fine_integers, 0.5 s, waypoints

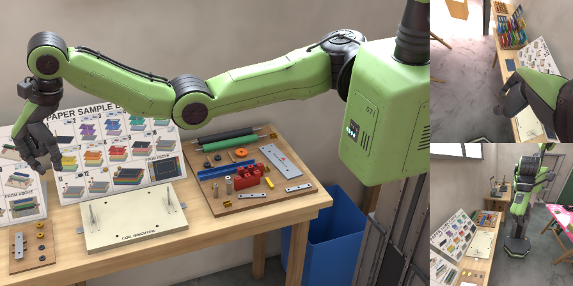R 701 -180 481, -21 37 -91, 74 -54 -39, 15, tips 15 25 125, 15 67 126, 6 44 74, -10 40 66. Base. Camera 636 613 1052, -27 -77 -58, -94 34 -1
70141,-17980,48090,-24306,-11832,435,1523,1521,2525,12455,1520,6717,12554,626,4379,7409,-1023,4014,6557,0,0,0

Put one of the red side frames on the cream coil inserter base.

64633,-26608,31989,-25658,-7676,1599,1555,1528,2495,12473,1523,6761,12580,613,4308,7399,-1023,4014,6658,-1,0,-1
